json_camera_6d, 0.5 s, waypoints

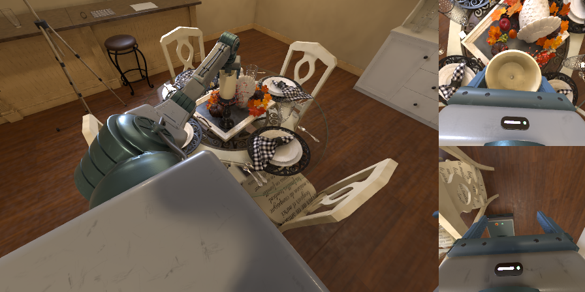R 689 242 487, 0 62 79, 57 65 -51, 110. L 46 -373 925, 2 27 96, 100 6 -4, 91. Camera 1619, 0 -61 -79
{"right": {"position": [0.689, 0.242, 0.487], "rotation": [0.821, -0.451, 0.350, 0.571, 0.645, -0.507], "gripper": 0.110}, "left": {"position": [0.046, -0.373, 0.925], "rotation": [0.065, -0.961, 0.270, 0.998, 0.056, -0.042], "gripper": 0.091}}

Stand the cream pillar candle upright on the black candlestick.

{"right": {"position": [0.689, 0.243, 0.486], "rotation": [0.821, -0.452, 0.349, 0.571, 0.646, -0.506], "gripper": 0.110}, "left": {"position": [0.046, -0.363, 0.937], "rotation": [0.065, -0.961, 0.270, 0.998, 0.056, -0.041], "gripper": 0.081}}
